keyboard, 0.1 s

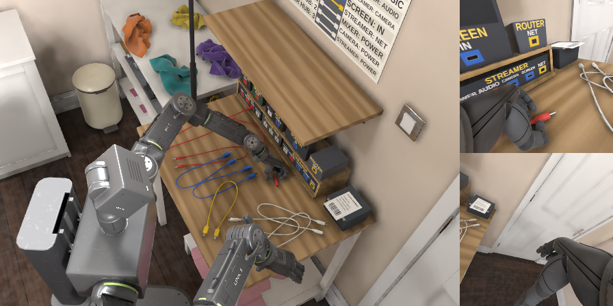R 168 1057 463, 0 100 0, 100 0 -3, 81, tips 13 -10 103, 18 89 104, 3 90 105, -11 90 102, -24 88 86. L 238 1387 968, 10 86 -49, -98 0 -20, 12, tips 15 -23 90, 14 -57 92, 5 -37 62, -8 -34 55, -18 -33 50. Base. Camera 1395, 3 78 62, 100 -4 0

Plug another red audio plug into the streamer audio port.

L> f3
